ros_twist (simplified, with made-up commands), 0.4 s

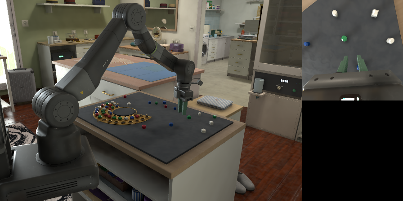R 653 164 67, 0 0 -100, 0 -100 0, 28. Base. Camera 40 -846 533, 38 86 -33, 92 -39 2

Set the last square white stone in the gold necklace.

twist: {linear: {x: 0.201, y: -0.125, z: -0.023}, angular: {x: -0.01, y: 0.00, z: -0.41}}
gripper: {position: 0.028}
cmd_vel: {linear: {x: 0.000, y: 0.000}, angular: {z: 0.000}}
